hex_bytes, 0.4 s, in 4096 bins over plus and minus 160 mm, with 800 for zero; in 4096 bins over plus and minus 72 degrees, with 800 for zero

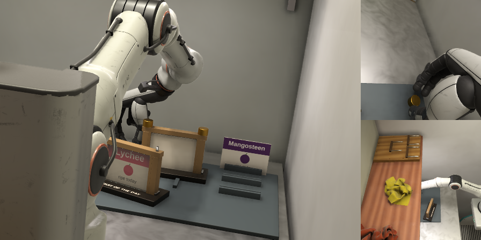R -84 520 1557, -3 100 3, -75 -4 66, 31, tips 21 41 176, 34 93 178, 8 93 177, -14 57 93, -30 56 85. Base. Camera 563, 3 27 96, 99 -12 0

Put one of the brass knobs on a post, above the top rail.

7FF7F6879802806805DB87FB82F8008007C98008007BC800800800800800800800800800800
